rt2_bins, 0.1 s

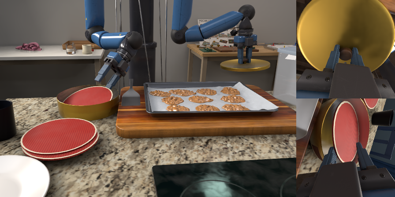R 410 -179 84, 49 -56 -67, 45 -50 74, 52. L 185 489 116, 3 10 -99, 7 -99 -9, 30. Base. Camera 1324 -80 369, -93 8 -36, 8 100 0

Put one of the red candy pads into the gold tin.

0 129 127 124 144 143 129 115 128 128 128 128 128 128 255 128 128 128
